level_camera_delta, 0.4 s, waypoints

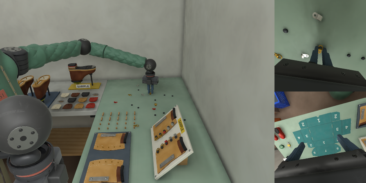R -184 383 271, 0 100 0, 1 0 100, 110. L 69 691 1441, 0 100 0, 94 0 -33, 14. Base. Camera 707, -2 43 90, 100 4 0

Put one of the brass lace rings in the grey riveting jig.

R500500501500500500500 L500496498500502500486 B500500500
